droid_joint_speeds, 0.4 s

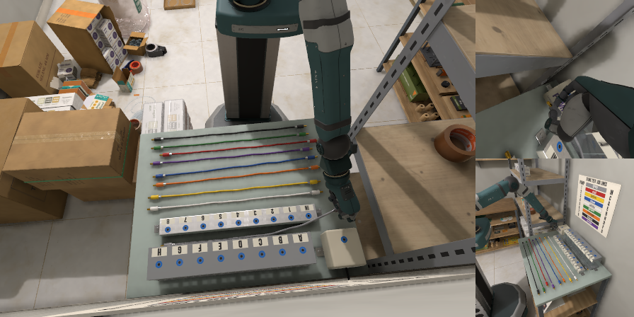R joints -22 62 83 -5 -6, 681 257 63, 7 -4 -100, 89 45 4, 1, tips 18 35 106, 19 57 107, 7 45 63. Torso joints 707. Base. Camera 884 -10 827, -44 -3 -90, -1 100 -3

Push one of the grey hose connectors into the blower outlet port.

[0.17, -0.61, 0.46, 0.14, -0.19, 1.00, 0.000, 0.000, 0.000, 0.000, 0.000, 0.000, 0.000, 0.000, 0.000, 0.000, 0.000, 0.000, 0.000]
